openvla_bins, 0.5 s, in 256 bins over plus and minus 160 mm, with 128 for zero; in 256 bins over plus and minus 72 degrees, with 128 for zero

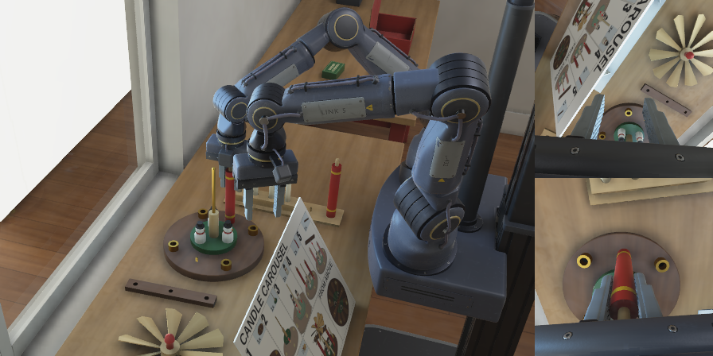R -91 13 1670, -4 82 58, 96 20 -21, 24. L -8 62 1280, -5 82 57, -97 10 -21, 44. Base. Camera 1873, 4 -82 -57

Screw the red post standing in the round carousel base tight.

128 128 128 123 213 188 0 128 128 128 128 128 128 103 128 128 128
